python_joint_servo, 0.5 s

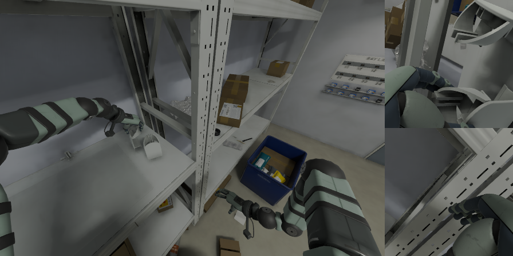R joints 91 39 -4 116 -71 18 -101, 382 -190 850, 25 35 -90, 76 51 40, 81, tips 13 -10 103, 18 89 104, 3 90 105, -11 90 102. L joints 133 24 26 73 13 -35 -88, 651 226 1136, 26 24 -94, -46 88 9, 44, tips 13 -11 105, 19 -68 105, 5 -68 105, -8 -36 47. Torso joints 802. Base. Head -6 39. Camera 140 -10 1546, 77 -8 -63, -10 -99 0
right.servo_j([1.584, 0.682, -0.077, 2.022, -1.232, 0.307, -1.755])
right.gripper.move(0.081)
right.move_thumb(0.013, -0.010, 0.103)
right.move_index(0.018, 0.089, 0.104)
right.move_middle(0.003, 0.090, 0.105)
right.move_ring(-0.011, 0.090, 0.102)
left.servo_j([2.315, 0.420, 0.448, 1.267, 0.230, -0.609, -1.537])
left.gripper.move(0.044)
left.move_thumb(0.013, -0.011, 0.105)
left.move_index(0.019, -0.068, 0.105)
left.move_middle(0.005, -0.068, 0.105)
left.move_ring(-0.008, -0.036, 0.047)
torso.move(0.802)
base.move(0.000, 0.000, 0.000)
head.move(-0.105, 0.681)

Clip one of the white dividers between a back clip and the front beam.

right.servo_j([1.584, 0.682, -0.078, 2.023, -1.232, 0.307, -1.756])
left.servo_j([2.295, 0.428, 0.444, 1.288, 0.221, -0.571, -1.538])
left.gripper.move(0.030)
left.move_thumb(0.016, -0.047, 0.094)
left.move_index(0.018, -0.049, 0.101)
left.move_middle(0.004, -0.048, 0.099)
head.move(-0.103, 0.681)
